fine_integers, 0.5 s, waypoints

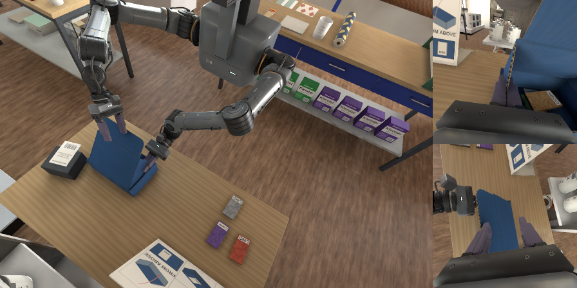R 628 -131 268, 32 47 -82, 93 0 37, 60. L 633 -26 111, 97 0 -25, -1 -100 -1, 6. Base. Camera 853 360 944, -51 -20 -84, -53 84 12
62789,-13098,26790,-19704,-21634,-9050,6007,63310,-2633,11131,-24824,239,-19144,610,0,0,0

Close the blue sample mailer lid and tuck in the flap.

60932,-13125,22160,-19738,-21493,-8523,6011,63288,-2655,11089,-24816,231,-19128,10,-4,1,0
